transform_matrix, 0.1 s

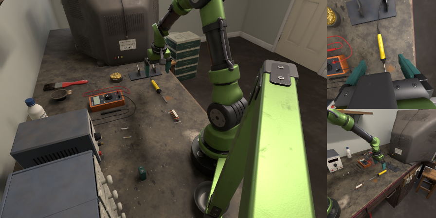R 359 -291 116, 17 -17 -97, -71 -71 0, 94. Camera 14 423 555, 30 -70 -65, -92 -40 0
matrix: 0.687 -0.705 0.175 0.359 -0.684 -0.709 -0.171 -0.291 0.244 -0.002 -0.970 0.116; gripper: 0.094

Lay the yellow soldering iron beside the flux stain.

matrix: 0.687 -0.706 0.171 0.354 -0.685 -0.708 -0.168 -0.286 0.240 -0.001 -0.971 0.126
